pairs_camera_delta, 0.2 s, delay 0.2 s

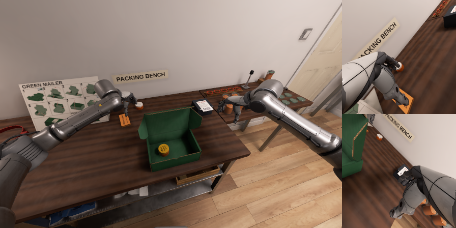R 304 10 673, 0 75 67, -51 -57 64, 85, tips 10 0 134, 25 101 136, 6 102 135, -12 102 132. L -246 -36 760, 1 69 72, -20 71 -68, 94, tips 10 4 134, 25 -106 136, 7 -106 136, -12 -107 132. Base. Camera 1386, 0 -75 -66

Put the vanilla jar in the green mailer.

R: position x=+0 y=+0 z=-1 rotation rx=+0.1 ry=+0.0 rz=+0.0 grip=-1 thumb thumb_x=+0 thumb_y=+1 thumb_z=+0 index index_x=+0 index_y=+0 index_z=+0 middle middle_x=+0 middle_y=+0 middle_z=+0 ring ring_x=+0 ring_y=+0 ring_z=+0 | L: position x=+5 y=-63 z=+78 rotation rx=+7.4 ry=-6.4 rz=-6.4 grip=+1 thumb thumb_x=+0 thumb_y=+0 thumb_z=+0 index index_x=+0 index_y=+0 index_z=+0 middle middle_x=+0 middle_y=+0 middle_z=+0 ring ring_x=+0 ring_y=+0 ring_z=+0 | base forward=+0 left=+0 turn_left=+0.0
